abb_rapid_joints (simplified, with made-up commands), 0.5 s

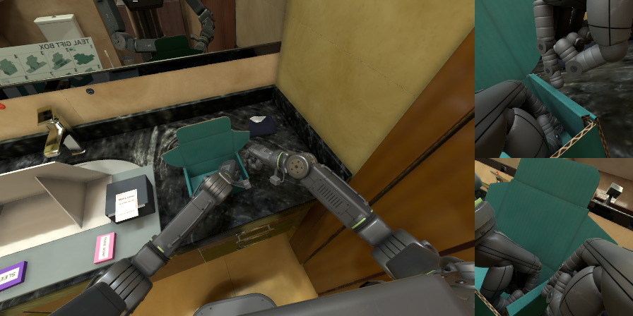R joints 15 34 -28 97 67 -33 -16, 539 -114 84, 22 49 -84, 78 43 46, 0, tips 17 37 67, 16 34 101, 5 37 62, -9 34 56, -18 32 50. L joints 24 4 -50 82 -5 -46 60, 537 -92 22, 17 -39 -90, -98 6 -21, 0, tips 18 -37 68, 14 -45 106, 5 -37 63, -8 -34 56, -19 -33 50. Torso joints 794. Base. Head -10 51. Camera 128 -15 638, 62 -11 -78, -17 -98 0
T_ROB_R: MoveAbsJ [14.7,33.5,-27.8,97.3,67.4,-32.8,-15.9], v10, fine, tool0;
T_ROB_R: g_MoveTo 0.0;
T_ROB_R: Set_thumb [17.2,36.8,67.5];
T_ROB_R: Set_index [15.7,34.0,101.1];
T_ROB_R: Set_middle [5.3,36.7,62.0];
T_ROB_R: Set_ring [-8.6,34.1,56.0];
T_ROB_R: Set_little [-18.5,32.4,50.3];
T_ROB_L: MoveAbsJ [23.8,3.6,-49.9,81.8,-5.4,-46.4,60.1], v10, fine, tool0;
T_ROB_L: g_MoveTo 0.0;
T_ROB_L: Set_thumb [17.7,-36.7,67.7];
T_ROB_L: Set_index [13.7,-44.7,105.9];
T_ROB_L: Set_middle [5.2,-36.9,62.9];
T_ROB_L: Set_ring [-8.1,-33.7,55.5];
T_ROB_L: Set_little [-18.9,-32.8,50.2];
Set_torso [794.1];
Set_base [0.0,0.0,0.0];
Set_head [-10.0,51.1];

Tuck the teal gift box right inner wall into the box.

T_ROB_R: MoveAbsJ [14.5,32.6,-28.9,94.9,69.0,-31.2,-18.8], v30, fine, tool0;
T_ROB_R: Set_thumb [17.2,36.9,67.4];
T_ROB_R: Set_index [15.1,35.0,102.3];
T_ROB_R: Set_middle [5.2,36.2,62.7];
T_ROB_R: Set_ring [-8.7,34.1,55.9];
T_ROB_R: Set_little [-18.4,32.3,50.3];
T_ROB_L: MoveAbsJ [23.9,3.1,-50.0,80.8,-5.5,-45.7,60.2], v10, fine, tool0;
T_ROB_L: Set_thumb [18.1,-37.4,67.5];
T_ROB_L: Set_index [12.9,-47.3,106.5];
T_ROB_L: Set_middle [5.0,-36.4,63.0];
T_ROB_L: Set_ring [-7.9,-33.6,55.6];
T_ROB_L: Set_little [-18.7,-32.8,50.9];
Set_base [0.3,0.0,0.0];
